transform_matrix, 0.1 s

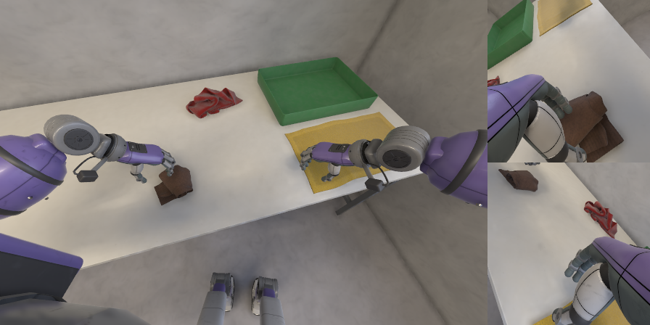R 398 -187 102, 0 0 -100, 57 82 0, 51, tips 15 14 124, 21 80 125, 4 80 125, -12 80 121. L 345 293 98, -9 15 -98, -55 82 18, 56, tips 15 -11 124, 21 -82 126, 4 -83 125, -13 -83 121. Base. Head 5 58. Camera 124 6 566, 53 5 -85, 9 -100 0
right matrix: -0.819 0.574 0.001 0.398 0.574 0.819 -0.002 -0.187 -0.002 -0.001 -1.000 0.102; gripper: 0.051; thumb: 0.015 0.014 0.124; index: 0.021 0.080 0.125; middle: 0.004 0.080 0.125; ring: -0.012 0.080 0.121
left matrix: -0.832 -0.547 -0.094 0.345 -0.555 0.818 0.148 0.293 -0.004 0.175 -0.985 0.098; gripper: 0.056; thumb: 0.015 -0.011 0.124; index: 0.021 -0.082 0.126; middle: 0.004 -0.083 0.125; ring: -0.013 -0.083 0.121
base: 0.000 0.000 0.000
head: 0.088 1.012

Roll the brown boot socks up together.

right matrix: -0.819 0.574 0.001 0.398 0.574 0.819 -0.002 -0.188 -0.002 -0.001 -1.000 0.101; middle: 0.004 0.079 0.125; ring: -0.012 0.079 0.121
left matrix: -0.832 -0.545 -0.104 0.349 -0.555 0.815 0.164 0.285 -0.004 0.194 -0.981 0.098; gripper: 0.057; index: 0.021 -0.083 0.126
